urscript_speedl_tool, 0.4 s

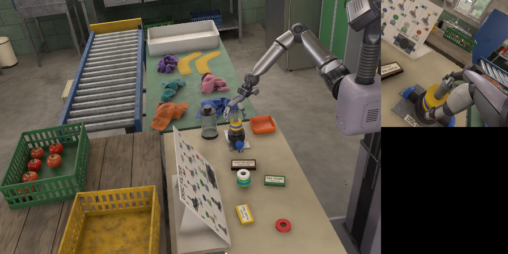R 116 971 1464, 4 93 -37, -100 0 -10, 72, tips 13 -3 105, 20 82 106, 5 82 106, -8 34 55. Base. Camera 1093, -6 56 83, 99 10 0

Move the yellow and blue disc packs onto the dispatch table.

speedl(in_tool([-0.021, 0.000, 0.051, 0.00, -0.01, 0.00]), a=5)
rq_move(106)
set_thumb([0.000, 0.033, 0.000])
set_index([0.000, -0.032, 0.000])
set_middle([0.000, -0.035, 0.000])
set_ring([0.000, 0.000, 0.000])
set_base([0.000, 0.000, 0.000])
